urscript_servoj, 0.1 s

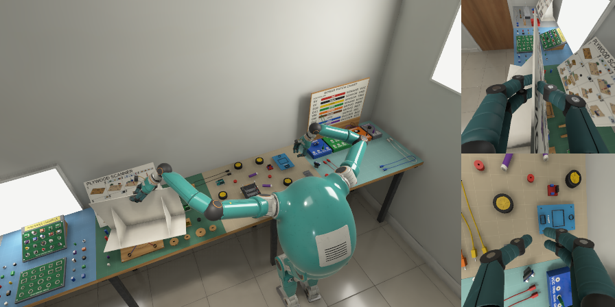R joints 87 76 -33 125 96 -89 70, 456 -165 996, 25 29 -92, 97 -3 25, 18, tips 0 -18 145, 12 17 147, -12 17 147. L joints 80 135 -53 72 -103 73 -40, 288 850 1216, 15 77 -62, 98 -18 2, 0, tips 0 5 145, 12 -11 146, -12 -6 145. Torso joints 397. Base. Camera -812 628 2305, 73 -20 -66, -33 -94 -8
servoj([1.5198, 1.3261, -0.5712, 2.1817, 1.6793, -1.5608, 1.2234]) # right
rq_move(218) # right
set_thumb([0.000, -0.018, 0.145]) # right
set_index([0.012, 0.017, 0.147]) # right
set_middle([-0.012, 0.017, 0.147]) # right
servoj([1.4022, 2.3494, -0.9322, 1.2553, -1.7931, 1.2756, -0.6907]) # left
rq_move(255) # left
set_thumb([0.000, 0.005, 0.145]) # left
set_index([0.012, -0.011, 0.146]) # left
set_middle([-0.012, -0.006, 0.145]) # left
set_torso([0.397])
set_base([0.000, 0.000, 0.0000])

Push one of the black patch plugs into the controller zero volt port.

servoj([1.5171, 1.3284, -0.5698, 2.1815, 1.6802, -1.5591, 1.2209]) # right
rq_move(219) # right
set_index([0.012, 0.016, 0.146]) # right
servoj([1.4009, 2.3507, -0.9281, 1.2577, -1.7939, 1.2789, -0.6898]) # left
set_thumb([0.000, -0.021, 0.128]) # left
set_index([0.012, 0.011, 0.134]) # left
set_middle([-0.012, 0.021, 0.128]) # left
set_base([0.001, 0.006, 0.0000])
